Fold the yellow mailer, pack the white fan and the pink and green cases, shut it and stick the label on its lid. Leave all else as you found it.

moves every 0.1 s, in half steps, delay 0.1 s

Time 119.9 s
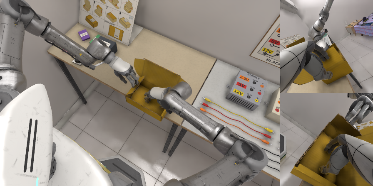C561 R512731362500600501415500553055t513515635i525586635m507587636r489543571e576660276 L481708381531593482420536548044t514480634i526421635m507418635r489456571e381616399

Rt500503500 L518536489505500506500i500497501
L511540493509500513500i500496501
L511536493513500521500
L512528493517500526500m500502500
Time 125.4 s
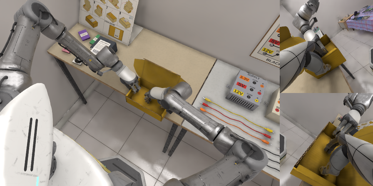C561 R512731362500600501415499553055t513514633i525585635m507584635r489544564e576660276 L483725380520597487420524556006t517457633i525435634m507434634r489453561e394621401

Rt500503501 L503524497t496488496
Rr500500502 L503530497t501488496i499501500m500501499
Ri500501500m500501500r500499502 L503534497t501489497
L503536497t501489497i500501500m500499501
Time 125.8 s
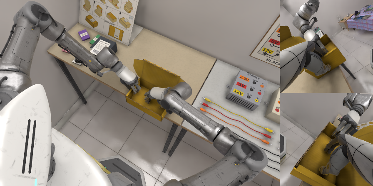C561 R512731362500600501415499553055t513514634i525585636m507585635r489544567e576660276 L483726380521597487421525556007t517458633i525434634m507435633r489452560e393623401

Lt501489497
Rr500500501 Lt501489496
Lt501489497
Rt500502500r500500501 Lt501489497
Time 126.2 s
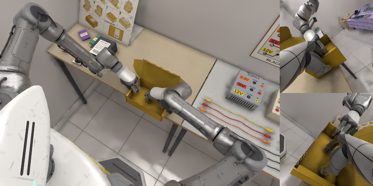C561 R512731362500600501415499553056t513514634i525585635m507586635r489544569e576660276 L483726380523597489421525556008t517459634i525435634m507434634r489453560e393624401

L501530496497498511500t501491497i500499500r500501501
L504524495502496520500t500499499i500497501m500498501r501504504
L504518493507494525500t499508500i501495501m500496501r500503509
L504512493509494526500t498510500m500496501r500502511
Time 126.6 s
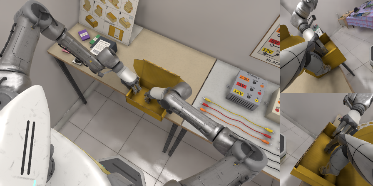C561 R512731362500600501415499553056t513514634i525585635m507586635r489543570e576660276 L483726380517598493419518555011t517460634i525433635m507433634r489455560e395621401

L504494495508496523500t498510501r500501511
L501468496505498518500t499505500
L499448498504500514500t500501500r500500505
L494440498503500509500r500499500
